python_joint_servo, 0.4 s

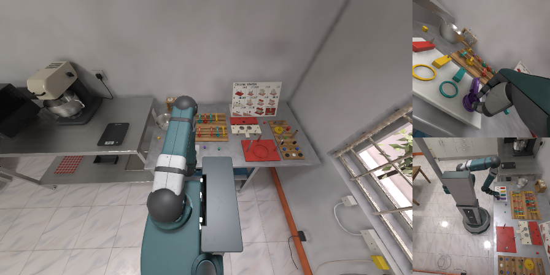R joints 96 68 137 -79 0, 33 -382 51, -3 -29 -96, -11 -95 29, 4, tips 15 33 124, 16 60 125, 6 43 74. Torso joints 779. Base. Head -90 53. Camera -60 99 922, 0 -60 -80, -100 0 0
arm.servo_j([1.681, 1.188, 2.387, -1.377, 0.001])
arm.gripper.move(0.004)
arm.move_thumb(0.015, 0.033, 0.124)
arm.move_index(0.016, 0.060, 0.125)
arm.move_middle(0.006, 0.043, 0.074)
torso.move(0.779)
base.move(0.000, 0.000, 0.000)
head.move(-1.572, 0.925)

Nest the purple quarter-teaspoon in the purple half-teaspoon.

arm.servo_j([1.667, 1.069, 2.404, -1.279, 0.006])
arm.move_middle(0.006, 0.044, 0.074)
